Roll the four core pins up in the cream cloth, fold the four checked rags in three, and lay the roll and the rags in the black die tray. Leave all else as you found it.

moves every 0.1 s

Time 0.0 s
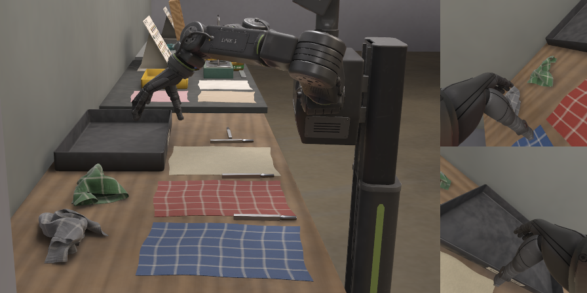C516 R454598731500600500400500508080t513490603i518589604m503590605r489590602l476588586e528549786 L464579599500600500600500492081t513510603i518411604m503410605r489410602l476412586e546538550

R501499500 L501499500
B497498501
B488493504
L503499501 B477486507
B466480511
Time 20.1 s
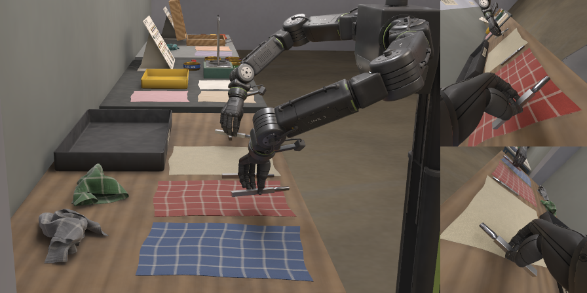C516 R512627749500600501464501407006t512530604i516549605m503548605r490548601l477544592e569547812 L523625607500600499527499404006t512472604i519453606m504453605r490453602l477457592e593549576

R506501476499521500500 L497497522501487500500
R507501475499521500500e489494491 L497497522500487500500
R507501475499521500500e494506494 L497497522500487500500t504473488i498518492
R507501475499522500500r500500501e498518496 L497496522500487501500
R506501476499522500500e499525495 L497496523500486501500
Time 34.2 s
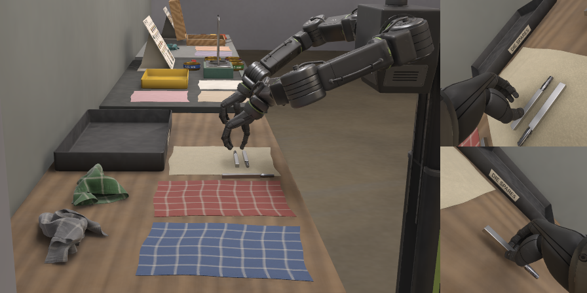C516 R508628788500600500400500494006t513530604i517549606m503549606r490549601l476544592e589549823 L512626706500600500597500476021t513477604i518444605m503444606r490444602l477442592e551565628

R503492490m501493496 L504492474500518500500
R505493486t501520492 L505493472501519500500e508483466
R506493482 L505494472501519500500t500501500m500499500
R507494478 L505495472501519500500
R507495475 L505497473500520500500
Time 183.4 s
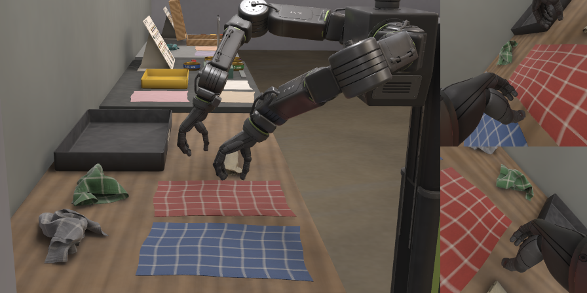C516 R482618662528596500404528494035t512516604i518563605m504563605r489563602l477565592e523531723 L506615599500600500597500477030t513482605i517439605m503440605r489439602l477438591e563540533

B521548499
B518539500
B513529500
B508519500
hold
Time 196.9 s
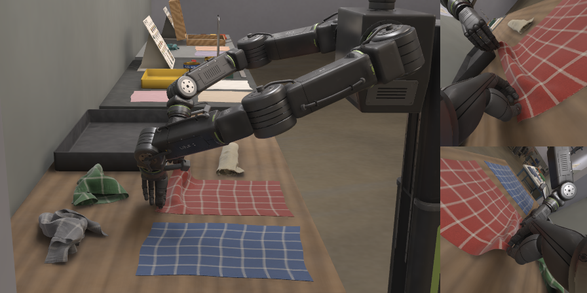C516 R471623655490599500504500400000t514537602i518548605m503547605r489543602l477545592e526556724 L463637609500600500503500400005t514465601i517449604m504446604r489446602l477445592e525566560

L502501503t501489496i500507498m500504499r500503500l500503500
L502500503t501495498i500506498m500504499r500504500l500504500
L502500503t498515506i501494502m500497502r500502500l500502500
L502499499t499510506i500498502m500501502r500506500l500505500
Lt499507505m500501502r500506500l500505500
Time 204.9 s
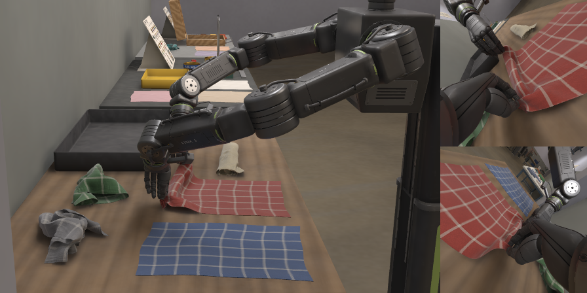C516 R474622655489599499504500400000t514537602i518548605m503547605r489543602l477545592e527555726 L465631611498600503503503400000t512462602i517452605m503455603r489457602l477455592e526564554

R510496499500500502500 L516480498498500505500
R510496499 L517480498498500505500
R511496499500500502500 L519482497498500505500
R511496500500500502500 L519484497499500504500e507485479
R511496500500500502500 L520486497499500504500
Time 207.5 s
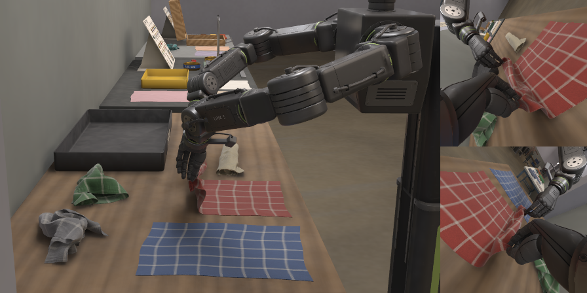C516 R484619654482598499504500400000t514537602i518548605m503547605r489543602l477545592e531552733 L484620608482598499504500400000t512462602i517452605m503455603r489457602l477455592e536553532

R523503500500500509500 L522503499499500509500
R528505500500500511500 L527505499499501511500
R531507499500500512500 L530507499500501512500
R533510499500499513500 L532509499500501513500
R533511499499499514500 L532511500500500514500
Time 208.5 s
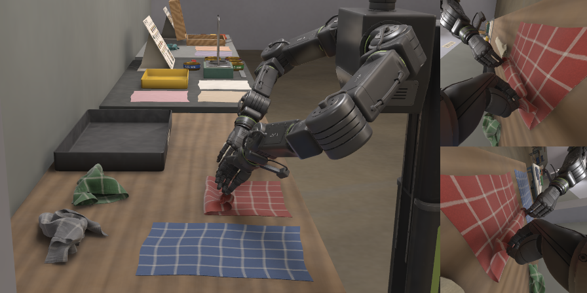C516 R506629654447585498504500400000t514537602i518548605m503547605r489543602l477545592e547563744 L505629607447585498503500400000t512461602i517452605m503455603r489457602l477455592e553564520

R519518500500500512500 L519518500499500511500
R516516501500500510500 L515515500500500510500
L510510499
R506505501
L503502500
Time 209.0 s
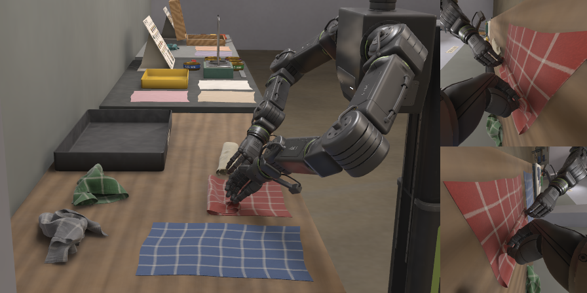C516 R511634654439579498504501400000t514537602i518548605m503547605r489543602l477545592e554571745 L510634607439579498503500400000t512461602i517452605m503455603r489457602l477455592e561572520

R501500500500500501500
hold
hold
L501499500
R500495500500500499500 L501495500
R499487500500500497500 L500487501500500498500
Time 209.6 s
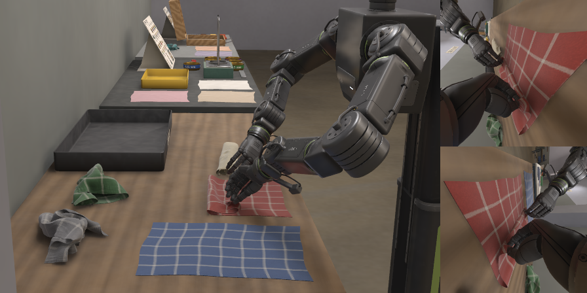C516 R511634654438579498504501400000t514537602i518548605m503547605r489543602l477545592e554571745 L510634607439579498503500400000t512461602i517452605m503455603r489457602l477455592e561572520

R498478501500500496500 L500477502500499496500e489483497
R497470501500500494500 L500469502500499494500
R498465501500500493500 L500465502500499493500
R498462501500500492500 L501462501500500492500
R499461501500500491500 L500461501500500491500
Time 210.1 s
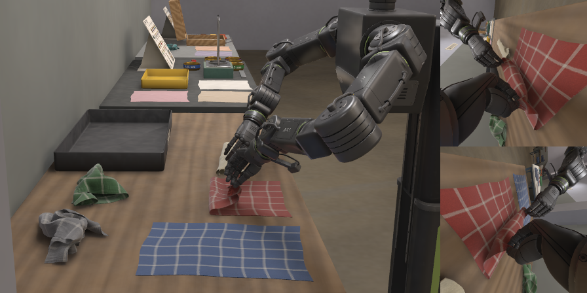C516 R510622655445584498504500400000t514537602i518548605m503547605r489543602l477545592e551562747 L510622608445584498504500400000t512461602i517452605m503455603r489457602l477455592e556564518

R499461500500500489500e487466503 L500460501500500490500
R499462500501500488500 L500462501500500488500
R498463500501500487500 L499463500501500487500
R499466500501500486500 L499466500501500486500
R499469499500500486500 L500469499501500487500
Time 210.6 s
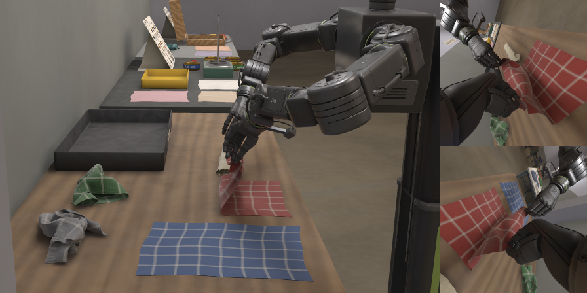C516 R509608655458591499504501400000t514537602i518548605m503547605r489543602l477545592e546549748 L510608608458591498504500400000t512461602i517452605m503455603r489457602l477455592e552552517

R500473499500500488500 L500473500501500488500
R500477499500500490500 L500477500501500490500
R501483499500500492500 L500483500500500492500
L501490500
hold
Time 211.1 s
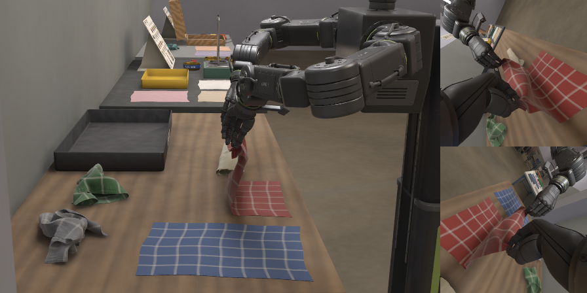C516 R509598655474596499504500400000t514537602i518548605m503547605r489543602l477545592e544544747 L510598608473596499504500400000t512461602i517452605m503455603r489457602l477455592e549546518

hold
R501499500
hold
hold
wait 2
B499500500
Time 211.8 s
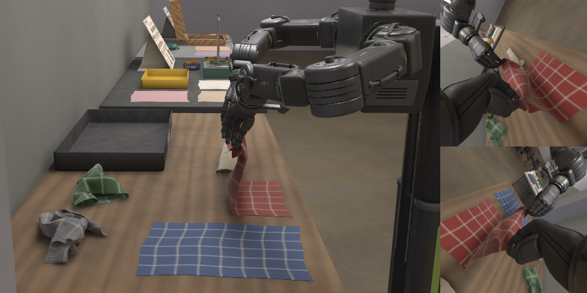C516 R509598655474597499504500400000t514537602i518548605m503547605r489543602l477545592e543544747 L510597608474596499504500400000t512461602i517452605m503455603r489457602l477455592e549546518

B490500500
B475500500
B460500501
B454500501
B457500501
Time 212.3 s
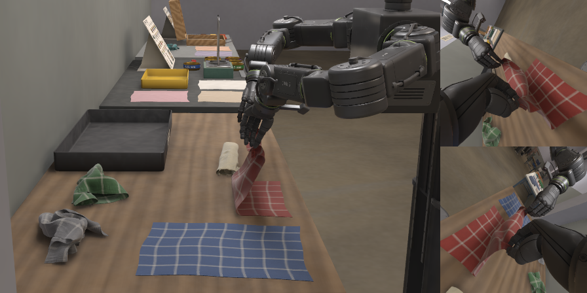C516 R524598655474597499504500400000t514537602i518548605m503547605r489543602l477545592e558544747 L524597608474596499504500400000t512461602i517452605m503455603r489457602l477455592e564546518

B468500501
B485500501
hold
hold
hold
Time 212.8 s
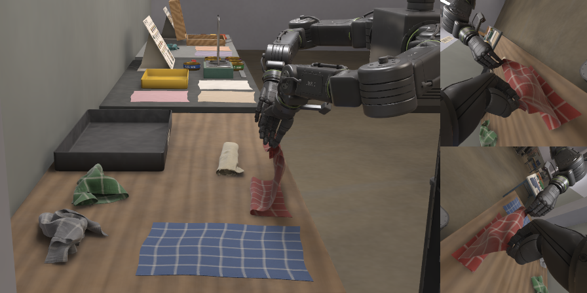C516 R531598655475597499504500400000t514537602i518548605m503547605r489543602l477545592e565544747 L532598608474597498504500400000t512461602i517452605m503455603r489457602l477455592e572546519

hold
hold
hold
hold
hold
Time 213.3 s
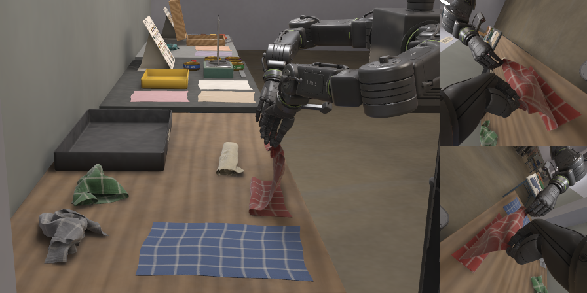C516 R532597655474597499504500400000t514537602i518548605m503547605r489543602l477545592e566544747 L533597608473596498504500400000t512461602i517452605m503455603r489457602l477455592e572546518

hold
hold
hold
hold
hold
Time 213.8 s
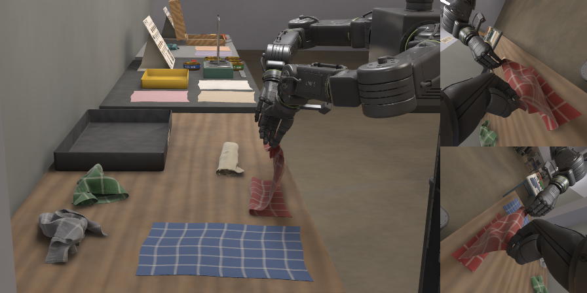C516 R532598655474597499504500400000t514537602i518548605m503547605r489543602l477545592e566544747 L533597608473596498504500400000t512461602i517452605m503455603r489457602l477455592e572546518

R504504500500500499500 L504504500500500499500
R509509500500500497500 L508509500500500497500
R514514500500500496500 L513514500500500496500
R516517500500500495500 L515518500501500495500
R517520500501500494500 L517520500501501494500
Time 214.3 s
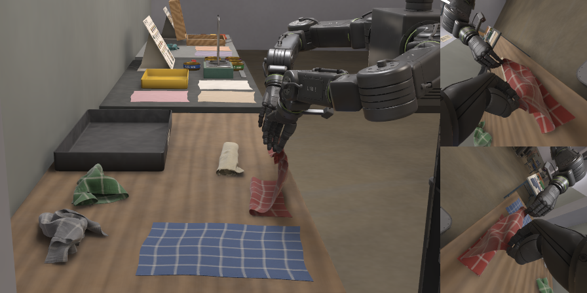C516 R535602655478598499504500400000t514537602i518548605m503547605r489543602l477545592e566546747 L536602608477597499504500400000t512461602i517452605m503455603r489457602l477455592e573548518

R517522500501501494500 L516522500501501493500
R516522500501501493500 L516523500500500492500
R514522500500500493500 L514522500500500492500
R512520500500500493500 L512520500500500493500
R510517500500500494500 L510517500500500494500
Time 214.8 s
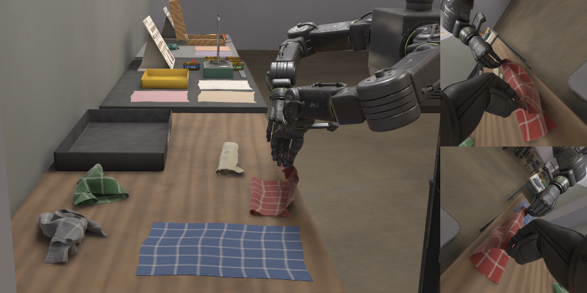C516 R541611655488599500504500400000t514537602i518548605m503547605r489543602l477545592e566550747 L542611608488599499504500400000t512461602i517452605m503455603r489457602l477455592e574552518

R507511500 L507511500
hold
hold
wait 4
R500500499
hold
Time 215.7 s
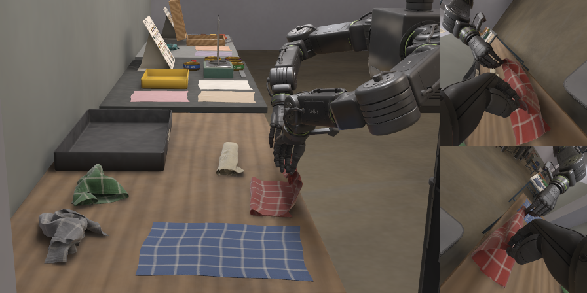C516 R543614655491600500503500400000t514537602i518548605m503547605r489543602l477545592e566551746 L543614608491600499504500400000t512461602i517452605m503455603r489457602l477455592e574553519

hold
hold
R498503500500500499500 L498503500501500499500
R494506501500500498500 L494506500
R490510501500500497500 L490510500501500498500
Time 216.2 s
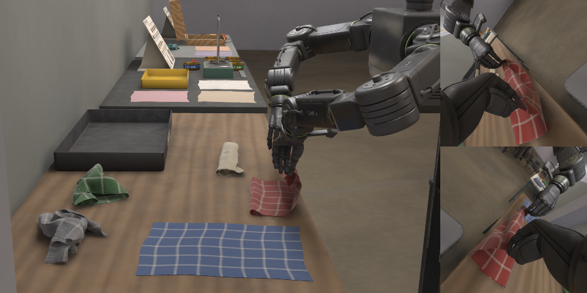C516 R542615655492600500503500400000t514537602i518548605m503547605r489543602l477545592e565552746 L542615608492600500504500400000t512461602i517452605m503455603r489457602l477455592e573553519

R488512500500500497500 L488512500500500497500
R486513500500500496500 L485514500500500496500
R484514500500500496500 L484515500500500496500
R483515500500499496500 L483515500500500496500
R482516500500500497500 L482516501500500497500
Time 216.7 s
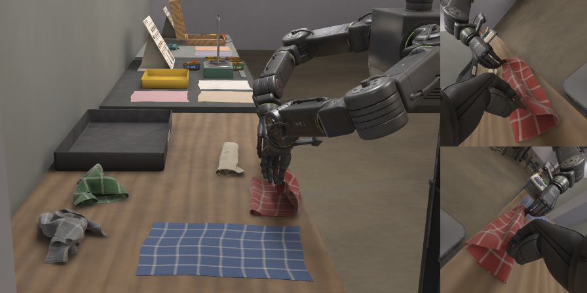C516 R535621655499600500504500400000t514537602i518548605m503547605r489543602l477545592e562554742 L535621608498600500504500400000t512461602i517452605m503455603r489457602l477455592e570556523

R482516500500500498500e489505488 L481516500500500498500
R481516500 L481516500e489507512
R482515500 L482515500e490506511
R482514500 L482514500e491507511
R484513500 L483513500e491506511
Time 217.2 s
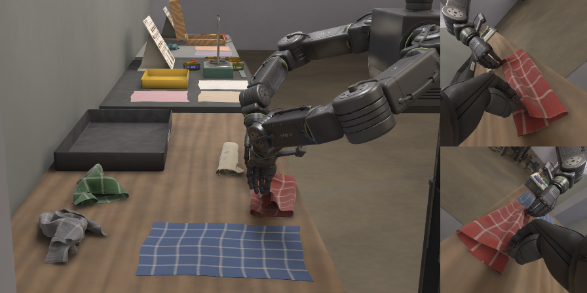C516 R528628655500600500504500400000t514537602i518548605m503547605r489543602l477545592e558556738 L528628608500600500503500400000t512461602i517452605m503455603r489457602l477455592e566559527

R484512500 L484512500
R486510500 L487511500
R489508500 L489509500
R493505500 L493505500
L497502500
